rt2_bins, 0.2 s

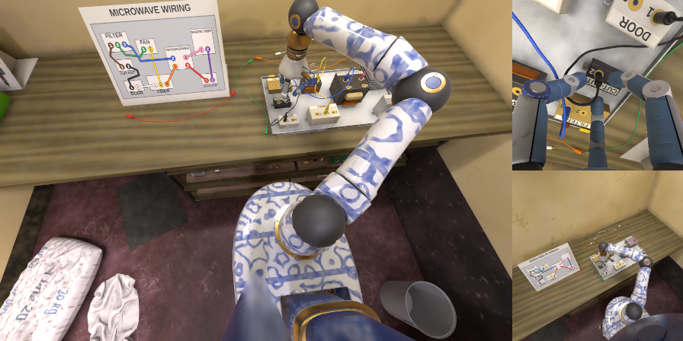R 531 -39 916, 0 0 -100, 5 100 0, 30, tips 0 -23 147, 20 12 147, -20 11 147. Base. Head -7 66. Camera -1 144 1455, 41 -5 -91, -12 -99 0

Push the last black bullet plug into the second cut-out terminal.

0 128 128 128 128 128 128 218 128 133 128 124 126 128 132 126 128 128 128 128 128 128
